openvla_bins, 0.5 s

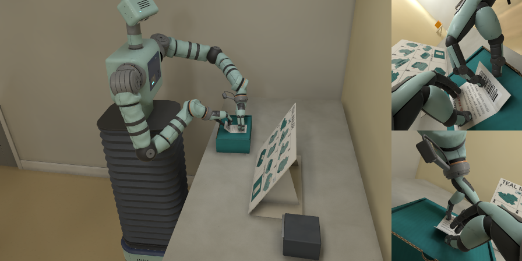R 145 -35 1706, 40 55 73, 92 -22 -34, 14, tips 13 26 104, 18 52 105, 3 52 105. L 213 -19 1701, 7 87 48, -1 -48 88, 36, tips 12 -15 104, 18 -64 105, 4 -64 105. Base. Camera 922, -7 -87 -49

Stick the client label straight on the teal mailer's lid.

122 119 124 122 123 122 52 128 127 128 128 130 128 128 130 128 128 128 128 128 128 128 151 128 128 128 128 128 128 127 128 128 128 128 128
